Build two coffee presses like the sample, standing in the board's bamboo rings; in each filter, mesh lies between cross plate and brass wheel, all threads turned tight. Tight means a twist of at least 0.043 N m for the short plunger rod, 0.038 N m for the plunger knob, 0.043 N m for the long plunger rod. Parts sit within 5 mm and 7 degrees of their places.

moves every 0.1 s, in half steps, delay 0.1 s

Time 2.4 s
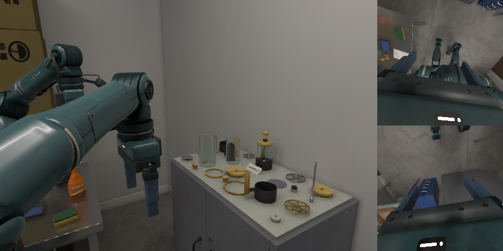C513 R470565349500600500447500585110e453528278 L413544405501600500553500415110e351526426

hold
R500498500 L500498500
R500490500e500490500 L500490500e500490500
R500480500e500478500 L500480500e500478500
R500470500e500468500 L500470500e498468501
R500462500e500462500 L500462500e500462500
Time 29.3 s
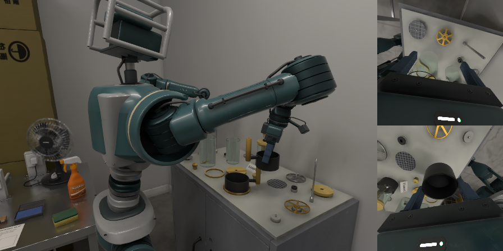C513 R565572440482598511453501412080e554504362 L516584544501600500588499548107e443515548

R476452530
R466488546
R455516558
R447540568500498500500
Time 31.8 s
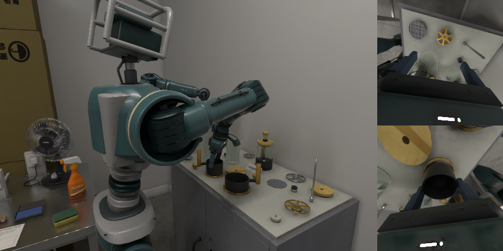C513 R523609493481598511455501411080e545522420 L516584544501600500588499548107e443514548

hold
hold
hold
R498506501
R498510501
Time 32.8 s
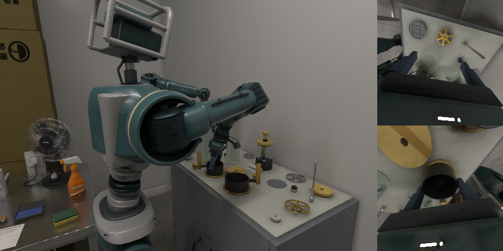C513 R523611493481598511455501411080e545524421 L516584544501600500588499548107e443514548

R500506500
R500502500500500500510
hold
hold
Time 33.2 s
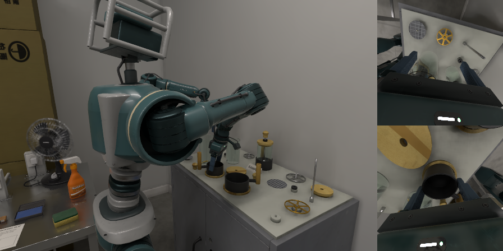C513 R523612493481598511455501411084e545524421 L516584544501600500588499548107e443514548

hold
hold
hold
R500466500
R502432496 L500496500500500500503
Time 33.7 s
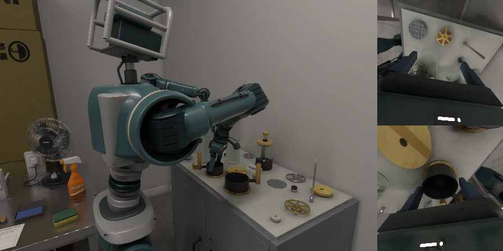C513 R523610493481598511455501411090e545522420 L516584544501600500588499548107e443514548

R513412487 L501474497
R520410472 L500454493
R537422454 L501450483e497474492
R550442438 L503460472
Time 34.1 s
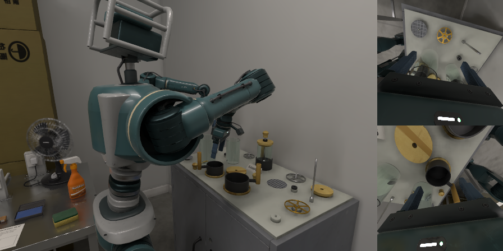C513 R529590485481598511455501411090e548511411 L516575541501600500588499548110e442511547

R563464425 L505478461500508500500
R569482419 L505498449498518501500
R571492415 L504516437499522503500
R571494415 L506528432501522502500
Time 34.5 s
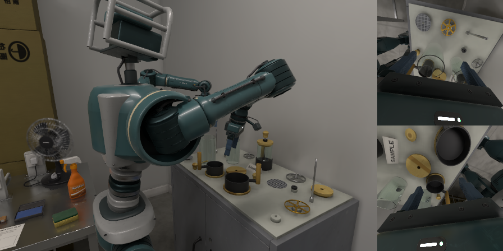C513 R544586468481598511455501411090e554508393 L517576529500600501593500536110e445509546

R571494415 L506528439500518500500
R571494415 L504522455499512498500
R571496415 L501512476499506498500
R571496415
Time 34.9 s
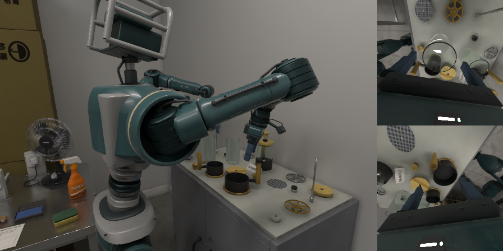C513 R558585452481598511455501411090e557509374 L518580521501600501596499529110e448510545

R571494415
R571494415e496506436
R568500417e494506444
R565508424
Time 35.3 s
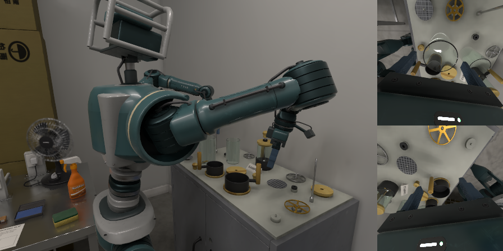C513 R573584433481598511455501411090e556511360 L518580521501600500596499529110e448510546

R550528438
R536548457
R522560476
R510560489
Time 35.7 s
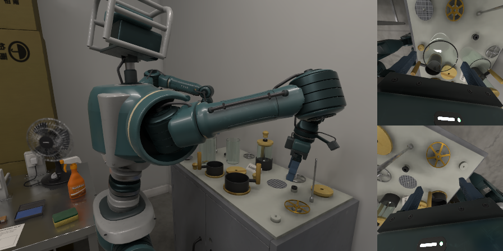C513 R582593423481598511455501411090e557516354 L518580521501600500596499529110e448510546

R502538496
R500514500
hold
hold
L502500499
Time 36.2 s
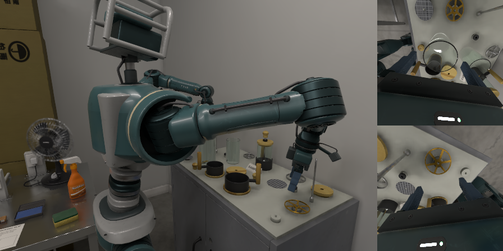C513 R582598423481598511455501411090e557519355 L518580521501600500596499529110e448510546

hold
hold
hold
L500526500500500500492
L503552501
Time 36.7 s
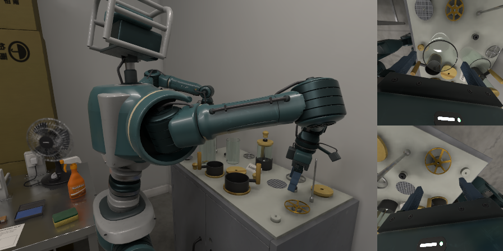C513 R582598423482598511455501411090e557518355 L518582521501600500596499529110e449511546

L501552502e514514500
L500536500
L500518500
hold
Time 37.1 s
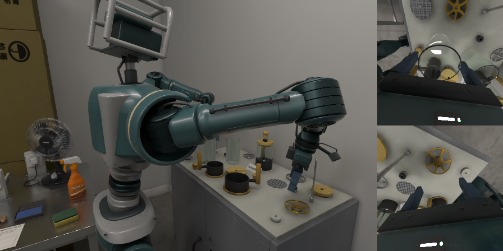C513 R582598423482598511455501411090e557518355 L518590521501600500596499529102e451513546

hold
L500500500500500500460
L499500498500500500460
L499500498500500500460
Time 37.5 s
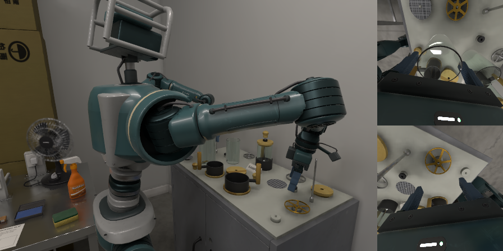C513 R582598423482598511455501411090e557518355 L518590521501600500596499529093e451513546

L500500500500500500460
L500500500498500501490
L500500500500500500490
L500500500500500500490
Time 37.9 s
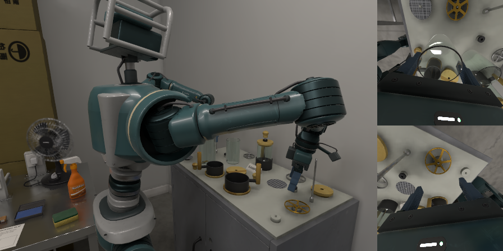C513 R582598423481598511455501411090e557518355 L518590521501600500596499529090e451513546

hold
hold
hold
hold
L501468497
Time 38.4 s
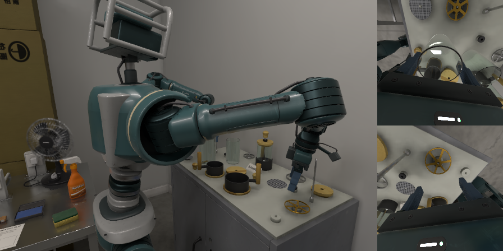C513 R582598423481598511455501411090e557518355 L518590521501600500596499529090e451513546

L503436493
L510420479
L517424460
L525440436e536462471
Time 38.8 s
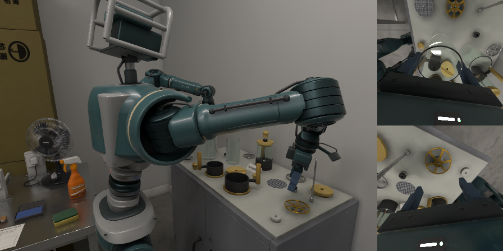C513 R582598423482598510455501411090e557518355 L520576517501600500596499529090e451508544

L533460419e552462463
L539478405
L540486400
L539490398
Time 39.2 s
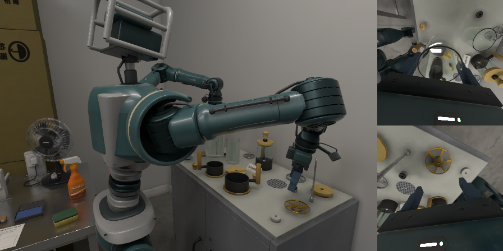C513 R582598423482598510455501411090e557518355 L528570497501600500596499529090e465501535

L540488400
L541488399e567486437
L540490400e563486432
L539490403e558490431
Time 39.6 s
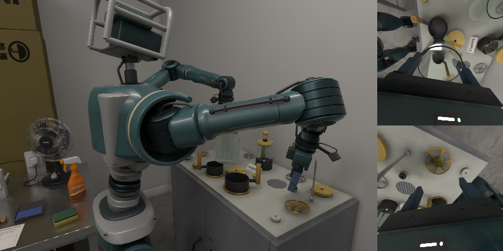C513 R582598423481598510455501411090e557519355 L536568475500600500596500529090e479499522

L535492408e553498432
L528504426e543506445
L519518449e533512462
L511534473e521516481
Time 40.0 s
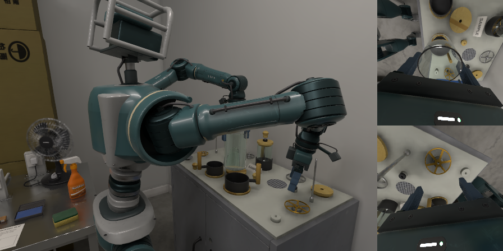C513 R582598423482598511455501411090e557518355 L543570458500600500596500529090e489500509

L505544490e514518493
L501530497e506512498
L500510500e502504499
Le498500501
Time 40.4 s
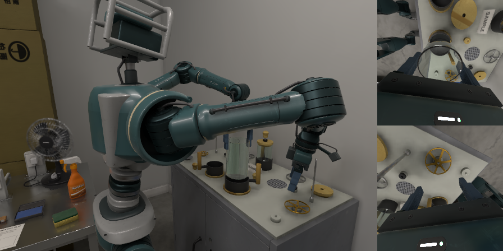C513 R582598423481598511455501411090e557519355 L543575457500600500596500529090e491502508

hold
hold
L499504498
L497512499
L497516499
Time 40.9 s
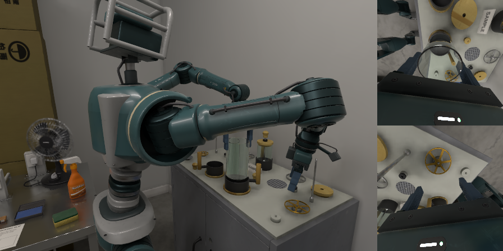C513 R582598423481598511455501411090e557519355 L543577457501600500596500529090e491503508

L500514500
hold
hold
hold
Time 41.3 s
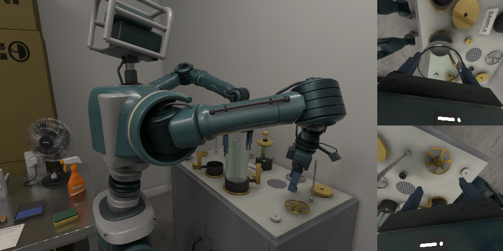C513 R582598423481598511455501411090e557519355 L543579457500600500596500529090e492504508

L500518500
L500538500
L498542501
L500532500
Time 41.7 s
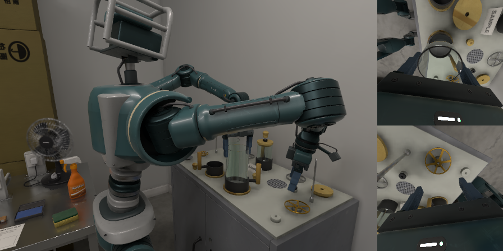C513 R582598423481598511455501411090e557519355 L543585457500600500596500529090e493507508

L500524500
L499516498
L500506500
L500502500500500500510
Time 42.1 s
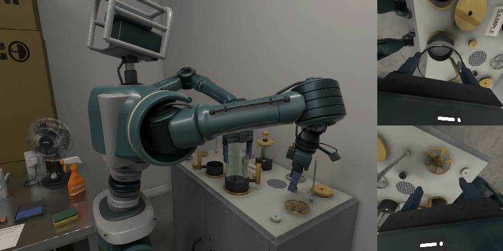C513 R582598423481598511455501411090e557519355 L543589457500600500596500529090e494509508

hold
hold
hold
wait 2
L500470500
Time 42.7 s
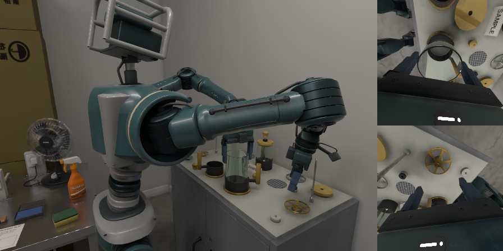C513 R582598423481598511455501411090e557519355 L543589457500600500596500529100e494509508

L499438503e485466503
L501414509e477456505
L502410518e475460509
R500500500 L505426533e473472518
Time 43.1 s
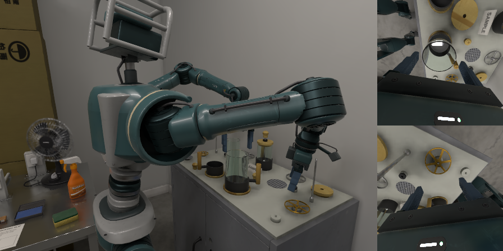C513 R582598423481598511455501411090e557518355 L543571460501600500596499529100e490501509

L506450549500498500497e476486525
L506476556500488500500e479494526
R503498505499498498460 L508494557500476500500e482498524
R515496523496488491460 L509510561500470500500e485504524
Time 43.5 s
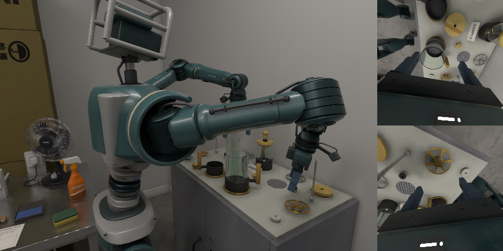C513 R582597423482598510455501411085e557518355 L544566470501600499593499537097e485499515

R528494546492476481460 L509520568500466500500
R542494571490464473460 L510530584500466500500
R551490586490458466463 L513534597500466500500
R557488591491456461500 L514536601500466500500
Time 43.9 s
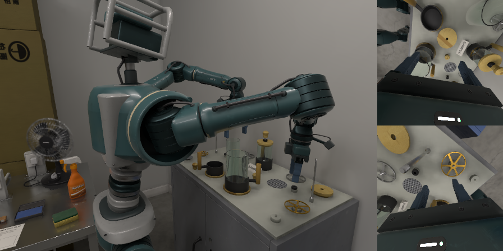C513 R591596437499600501478501402049e559517372 L547572488501600499580500559097e481503522

R559488593495454460500 L514536601500468500500
R558486596500454460500 L512534599500468500500
R555486595503454457500 L512534599502468499500
R549488583508450457500 L513536597502468499500e494522516
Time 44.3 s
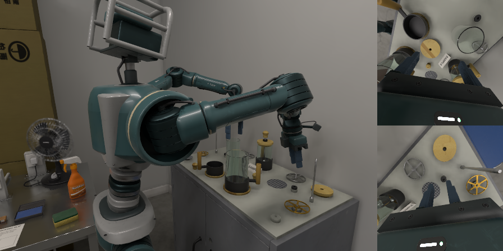C513 R603593457528596504513501401030e558517389 L550579510501600499563500577097e479509528

R540494569510450457500 L513532589500470500500
R536508562511460466500 L510524570500478500500
R532524560507474478500 L506518549502484499500
R528546551505488490500 L503510527
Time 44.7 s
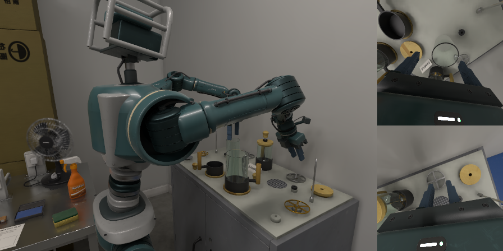C513 R610595472547586521541500409030e557520395 L552585525501600499548500587097e479514530

R521564539
R511570521
R504562507
R500538500 L500500500
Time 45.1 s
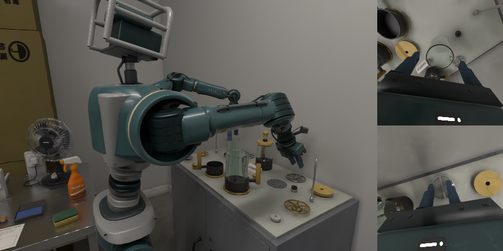C513 R613608477547585523543501410030e556532403 L552586526501600500548500588097e479514531

hold
hold
hold
hold
R502518499499500498488 L500518500501498502488
